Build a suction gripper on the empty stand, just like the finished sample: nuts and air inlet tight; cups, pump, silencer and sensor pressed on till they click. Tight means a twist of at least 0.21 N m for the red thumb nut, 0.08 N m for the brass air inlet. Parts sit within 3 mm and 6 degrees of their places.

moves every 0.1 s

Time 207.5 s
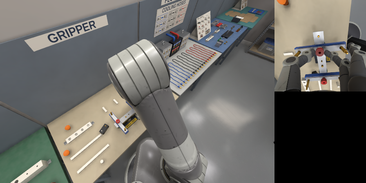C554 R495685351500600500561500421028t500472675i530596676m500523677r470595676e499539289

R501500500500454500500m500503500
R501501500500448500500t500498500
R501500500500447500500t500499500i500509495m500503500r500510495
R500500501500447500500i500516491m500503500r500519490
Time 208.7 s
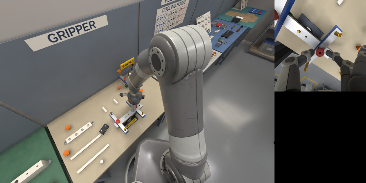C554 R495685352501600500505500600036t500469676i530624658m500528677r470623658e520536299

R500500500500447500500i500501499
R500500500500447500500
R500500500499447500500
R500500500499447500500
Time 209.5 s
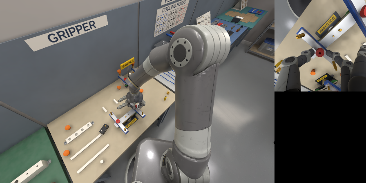C554 R495685351500600501400500497037t500469676i530623658m500529678r470624657e533537305

R500501500499447500500
R500501499499447500500
R501500499500447500500
R501500500500447500500
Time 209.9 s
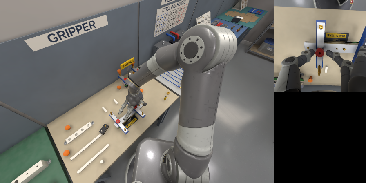C554 R495685351500600500434500425037t500469676i530623658m500529678r470624657e540539309

R501500499500447500500
R500500500500447500500
R500500500500451500500
R500500500500469500500
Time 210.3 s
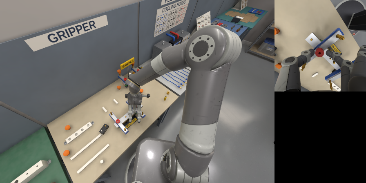C554 R495685351500600500498500400037t500469676i530623658m500529678r470624657e546541312

hold
hold
hold
Rt500508500m500493500
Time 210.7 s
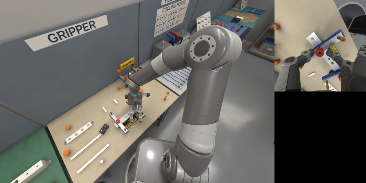C554 R495685351500600500507500400037t500469676i530623658m500529678r470624657e547542313

Rt500501500m500499500
R500500500500501500500t500506499i500499501m500491498r500496503
Rt500499500i500501498m500496500r500501500
R501500500500501500500m500497501
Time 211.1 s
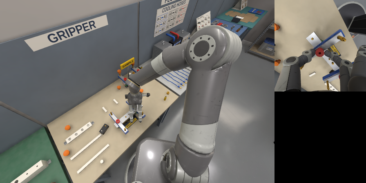C554 R495685351500600500506500400027t500472676i530622659m500523677r470622659e547542313

R501500500500506500500t500502499i500502498m500499500r500502499
R500500500500525500500t500509497i500501499m500490496r500495504
R499500500500544500500t500515495i500497502m500481492r500493506
R499500500500553500500t500515495i500494505m500480492r500493506
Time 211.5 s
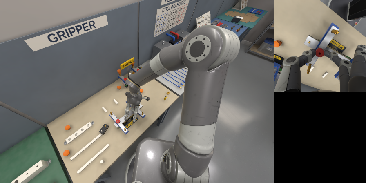C554 R495686351500600500460500408023t500475675i530616664m500521676r470619661e544540311

R499500500500554500500t500514496i500493505m500481493r500492506e482494491
R499499500500554500500i500496503m500481493r500492506
R500499500500554500500i500496502r500492506
R500500500500554500500i500495503r500492505
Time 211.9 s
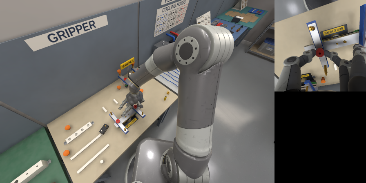C554 R495686351500600500409500459022t500475675i530610669m500521677r470612667e537538308

R500500500500554500500r500492505
R500500500500554500500i500494504r500493504
R500500500500554500500i500494503m500480492r500493504
R500500501500554500500
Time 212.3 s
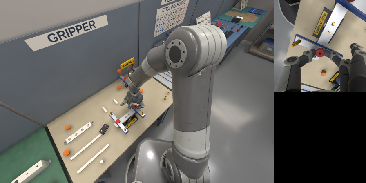C554 R495686352500600500408500539022t500475675i530604673m500521677r470603673e530537305

R500499500500554500500
R501499500501554500500i500496502r500497501
R501500500500554500500i500495502
R501500500500554500500i500495502r500497501
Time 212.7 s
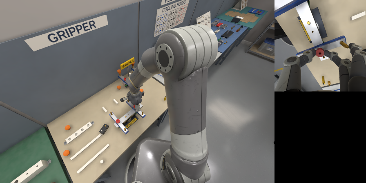C554 R495686352500600500478500598022t500475675i530597675m500521677r470598675e524536302

R501500500500554500500i500496501r500497501
R501500500500554500500
R501500500500554500500
R501500499500554500500
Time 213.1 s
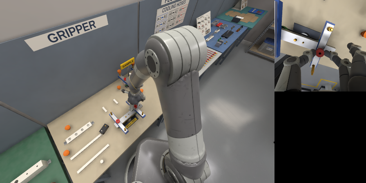C554 R495686352500600500557500582022t500475675i530594676m500521677r470595676e518536299

R501500499500554499500
R501500499500554499500
R501500499500554500500
R501500499501554500500
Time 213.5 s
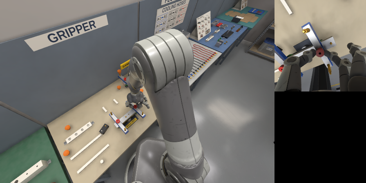C554 R495686352500600500599500512022t500475675i530595676m500521677r470595676e511537295

R500500499500554500500
R500500499500553500500
R500500499500554499500
R500500499500554499500
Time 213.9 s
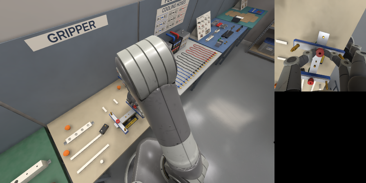C554 R495686351500600500582500443022t500475675i530595676m500521677r470595676e503538291

R500500499500550500500
R500500499500531500500
hold
hold
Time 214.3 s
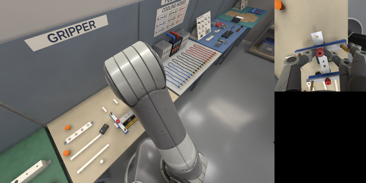C554 R495686351500600500546500411022t500475675i530595676m500521677r470595676e498540289

hold
Rt500507498m500490497
R500499499500498500500t500501500m500499500
R500500499500494500500t500498500m500501500
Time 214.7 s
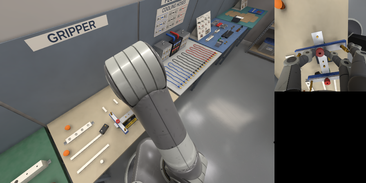C554 R495686351500600500549500413025t500474676i530595676m500522677r470595676e498540289

R500500499500487500500t500497500m500502500
R500500500500470500500t500497500m500503500
R501500500500454500500i500502499m500504500r500502499
R501500501500448500500
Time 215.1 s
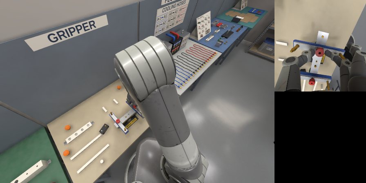C554 R495686351500600500586500449031t500471676i530595675m500525677r470596676e502538291

R500500501500446500500t500499500i500512494r500512494
R500499501500446500500t500499500i500519489m500502501r500520489
R500499501500447500500t500499500i500517490m500502501r500520488
R500500500500447500500t500499500i500513491r500515489
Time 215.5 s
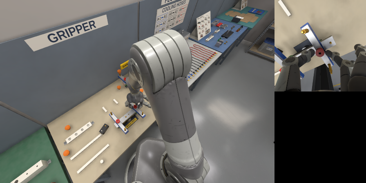C554 R495686352501600501596499528034t500470676i530613665m500528678r470616664e510537295

R500500500499446500500t500499500i500509493m500501500r500508493
R500500500499447500500i500508495m500501500r500506494
R500500501500447501500r500505496
R500500500500447501500i500504497
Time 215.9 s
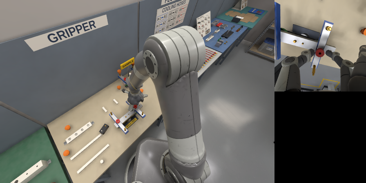C554 R495686352500600500553500585036t500469676i530622659m500528678r470623658e517536298

R500499500499447500500i500502498
R500500500499447500500
R500500500500447500500
R500500500500447500500
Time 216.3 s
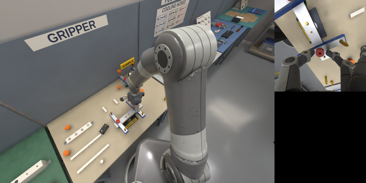C554 R495686352500600500474500597036t500469676i530624657m500528678r470625657e523536301

R499500500500447500500
R499500500500447500500
R500500500500447500500
R501500499500447500500
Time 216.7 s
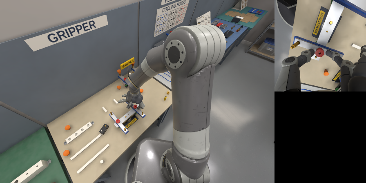C554 R495686352500600500407500537036t500469676i530624657m500528678r470625657e530537304

R501500499500447500500
R500500499499447500500
R500500499499447500500
R500500500500447500500
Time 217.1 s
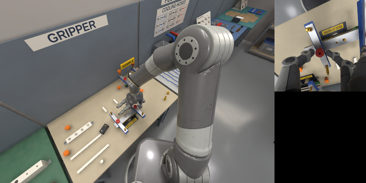C554 R495686351500600500410500457036t500469676i530624657m500528678r470625657e537538308

R501500500500447500500
R500500499500447500500
R500500500500447500500
R501500500500447500500
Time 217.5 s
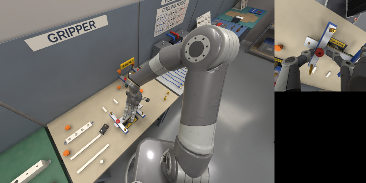C554 R495686351500600500470500405036t500469676i530624657m500529678r470625657e543540311

R501500500500451500500
R501500500500470500500
R500500500500490500500
hold
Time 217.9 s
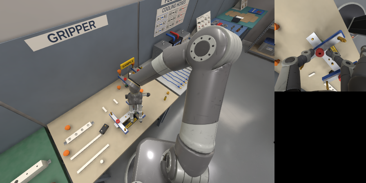C554 R495686351500600500507500400036t500469676i530624657m500529678r470625657e548542313

hold
Rt500504500m500496500
R500500500500501500500t500507500m500494500
Rt500504499i500499501m500494498r500499501
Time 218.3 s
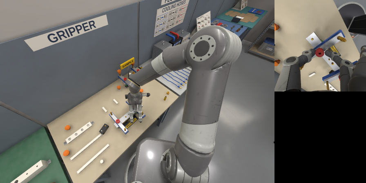C554 R495686351500600500506500400029t500473676i530624657m500525678r470625657e547542313

R500500500500501500500t500509497i500494505m500486495r500496504
R500500499500502500500t500513495i500493506m500480492r500492507
R500500499500505500500t500514495i500492506m500480493r500491507
R500499499500524500500t500515495i500492506m500480493r500492507
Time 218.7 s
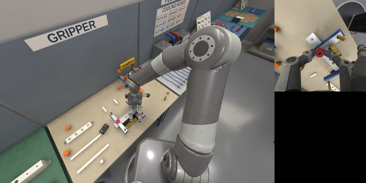C554 R495686351500600500497500400024t500474675i530617663m500521676r470616664e547542313

R499499500500544500500i500492506r500492506
R499499500500553500500i500492505r500492505
R499499500500555500500i500492505r500492505
R500500500500554500500i500492505r500494504e481493491
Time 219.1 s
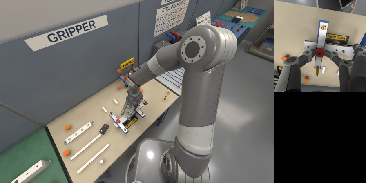C554 R495686351500600500426500433024t500474675i530607670m500521677r470607671e541540310

R500499500500554500500i500492505r500493504
R499499500501554500500i500492504
R500500500500554500500i500493504r500497501
R500499500500554500500i500494503r500497501
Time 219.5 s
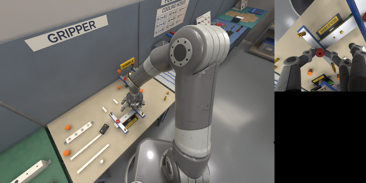C554 R495686351500600500400500499024t500474675i530599674m500521677r470601674e533538307

R500499501500554500500r500497501
R500500501500554500500r500495502
R500499500500554500500
R501499500500554500500
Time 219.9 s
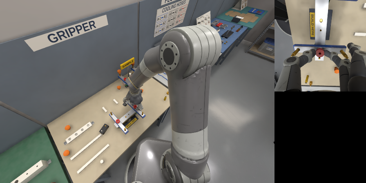C554 R495686352500600500440500580024t500474675i530595676m500521677r470596675e527537303

R501500500500554500500
R501500500500554499500
R501499500500554499500
R501500500500554500500
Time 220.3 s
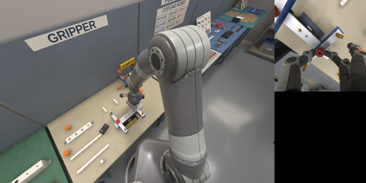C554 R495686352500600500509500600024t500474675i530595676m500521677r470596676e520536300

R501500500500554500500
R501499499500554500500
R501500499500554500500
R501500499500554500500
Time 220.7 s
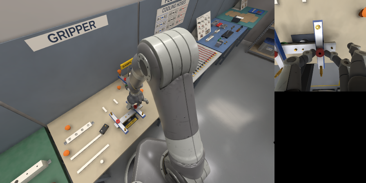C554 R495686352500600500586500552024t500474675i530595676m500521677r470596676e514537297

R501499499500554500500
R500499499500554500500
R500500499500554500500
R500500499500554500500
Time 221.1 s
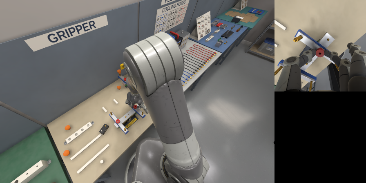C554 R495686352500600500598500482024t500475675i530595676m500521677r470596676e506538294

R500499499500554499500
R500500499500554499500
R500500499501550500500
R500499499501531500500
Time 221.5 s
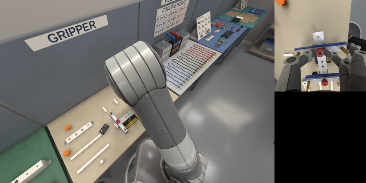C554 R495686351500600500549500413024t500474675i530595676m500521677r470596676e498540289

hold
hold
hold
hold
Rt500511497m500485495r500499500
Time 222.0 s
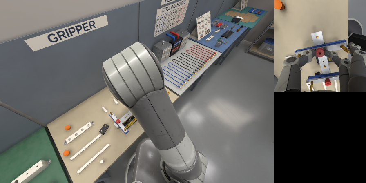C554 R495686351500600500547500412023t500474675i530595676m500521677r470596676e497540289

R500499499500498500500t500504499m500495499
R500499499500494500500t500499500m500501500r500501500
R500500499500487500500t500498500m500502500r500501500
R501500500500470500500t500497500m500503500
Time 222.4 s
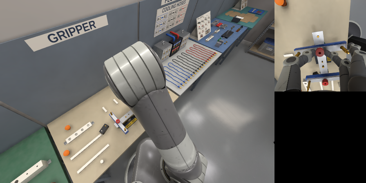C554 R495686351500600500556500417027t500473676i530595676m500523677r470596676e498540289

R501500501500454500500t500497500m500503500
R501499501500448500500
R500499500500447500500i500512494m500503500r500512494
R500500500500446500500t500499500i500517491m500503500r500517491
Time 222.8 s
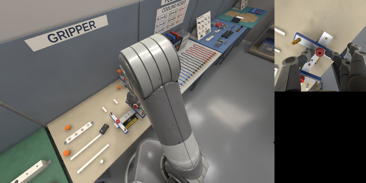C554 R495686351500600501597500478033t500470676i530598675m500526677r470598675e506538293

R501500501499447500500i500517490r500519488
R500500501499447500500t500499500i500514490r500514490
R500499501500446501500i500511492r500511491
R500499500500446501500i500510492r500508493
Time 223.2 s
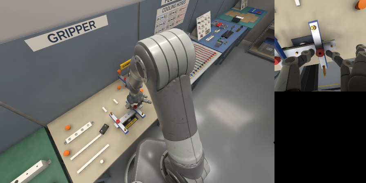C554 R495686352500600500582500557036t500469676i530618663m500528677r470619662e513537297

R500500500500447500500i500507494m500501500r500505495
R499500500500448500500r500503497
R499500500499447500500
R500500500499447500500i500503497
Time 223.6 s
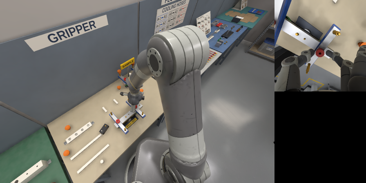C554 R495686352500600500515500599037t500469676i530622659m500529678r470624657e520536300

R500500500500447500500r500501500
R500500500500447500500
R500500500500447500500
R500500500500447500500
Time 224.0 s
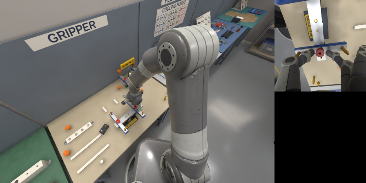C554 R495686352500600500437500578037t500469676i530622659m500529678r470625656e526537303

R500500499500447500500
R500499499500447500500
R500499500500447500500
R500500500500447500500
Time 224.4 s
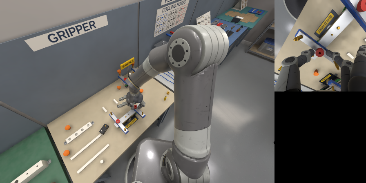C554 R495686352500600501402500517037t500469676i530622659m500529678r470625657e533537306

R500501499499447500500
R501500499500447500500
R501499500500447500500
R501500499500447500500
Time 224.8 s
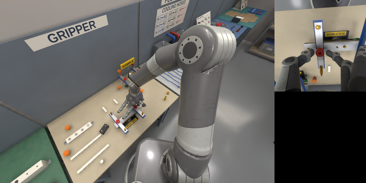C554 R495686351500600500427500432037t500469676i530622659m500529678r470625657e540539309

R500501500500447500500
R500500500500447500500
R500500500500451500500
R501500500500470500500
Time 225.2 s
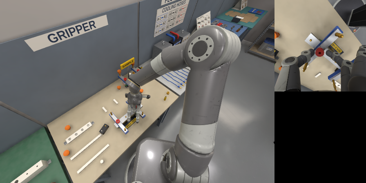C554 R495686351500600500498500400037t500469676i530622659m500529678r470625657e547542313

R500500500500490500500
hold
hold
Rt500504500i500502498m500497500
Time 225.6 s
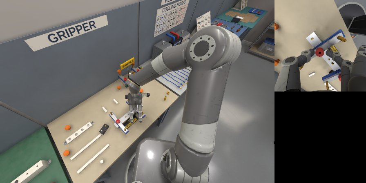C554 R495686351500600500507500400037t500469676i530622659m500529678r470625657e548542313

R501500500500501500500t500510500m500490500
Rt500503499m500495499r500499501
R500500500500501500500t500502500i500503497m500499500r500499500
R500500499500502500500t500501500m500499500
